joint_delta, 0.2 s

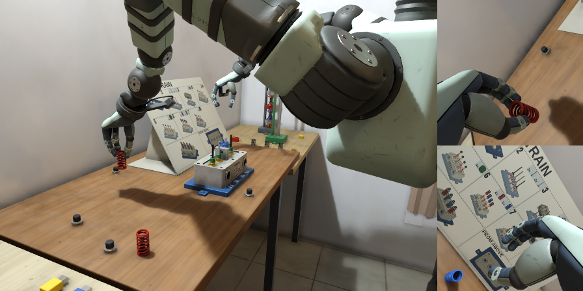R joints 120 23 46 69 31 -23 -59, 662 -152 191, 0 0 -100, 86 52 0, 34, tips 12 16 104, 20 63 105, 5 63 105, -8 34 55. L joints 133 29 27 105 40 11 -6, 566 273 117, 0 0 -100, -95 -31 0, 18, tips 13 -24 104, 20 -54 105, 6 -54 105, -8 -34 51. Torso joints 714. Base. Camera -137 584 350, 72 -64 -27, -66 -75 3

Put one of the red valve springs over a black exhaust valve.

R500500500500500500500499t500500500i500500500m500500500r500500500 L526445544557553495598485t500497499i500502499m500502499r500500500 B500500500
